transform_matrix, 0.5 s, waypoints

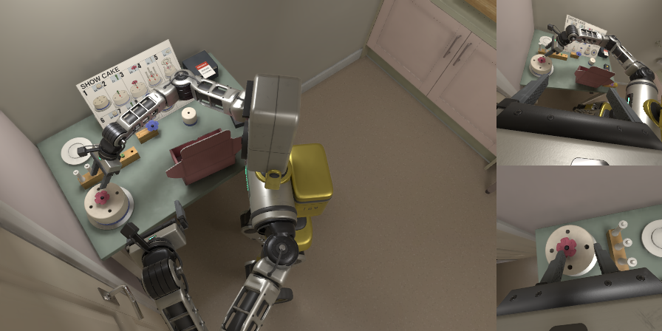R 609 -143 164, 49 31 -81, 54 -84 0, 54. L 347 139 496, 17 -80 -57, -92 -33 19, 110. Base. Camera 172 458 1360, -6 -45 -89, -99 10 2
right matrix: 0.684 0.543 0.488 0.609 0.443 -0.840 0.314 -0.143 0.580 0.002 -0.815 0.164; gripper: 0.054
left matrix: 0.342 -0.924 0.171 0.347 -0.495 -0.332 -0.803 0.139 0.798 0.190 -0.571 0.496; gripper: 0.110
base: 0.000 0.000 0.000

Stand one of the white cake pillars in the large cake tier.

right matrix: 0.755 0.352 0.554 0.601 0.285 -0.936 0.207 -0.250 0.591 0.002 -0.806 0.172; gripper: 0.045
left matrix: 0.343 -0.924 0.172 0.347 -0.495 -0.333 -0.802 0.139 0.798 0.190 -0.572 0.496
